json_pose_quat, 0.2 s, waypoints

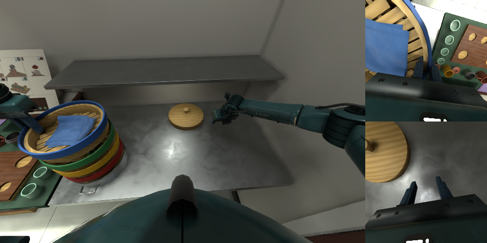R 619 -194 88, 43 6 -90, 16 -99 1, 48. L 404 493 270, 1 -1 -100, -7 100 -1, 14. Base. Head 0 46. Camera 110 0 610, 70 0 -72, 0 -100 0
{"right": {"position": [0.619, -0.194, 0.088], "rotation": [0.015, -0.971, -0.080, -0.225], "gripper": 0.048}, "left": {"position": [0.404, 0.493, 0.270], "rotation": [0.003, -0.037, 0.999, -0.004], "gripper": 0.014}, "base": [0.000, 0.000, 0.000], "head": [-0.001, 0.800]}

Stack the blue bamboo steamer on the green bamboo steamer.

{"left": {"position": [0.404, 0.493, 0.266], "rotation": [0.003, -0.037, 0.999, -0.007], "gripper": 0.000}, "head": [0.002, 0.798]}
